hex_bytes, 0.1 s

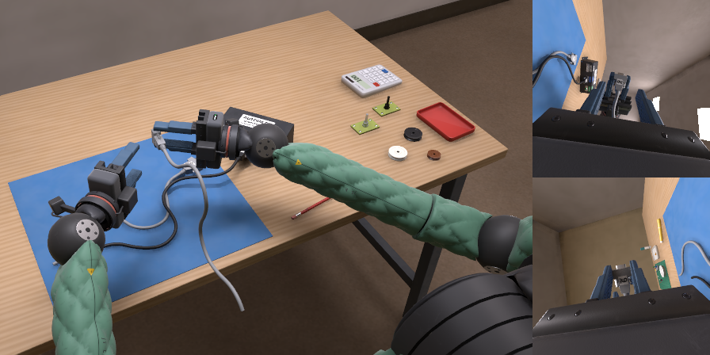R -190 753 929, -100 -5 8, -5 100 -2, 31. L -229 748 842, 27 4 96, 5 -100 3, 54. Camera 948, 2 68 73, 100 -2 0

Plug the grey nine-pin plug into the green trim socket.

800800800800800800CEF80080080080080080082E
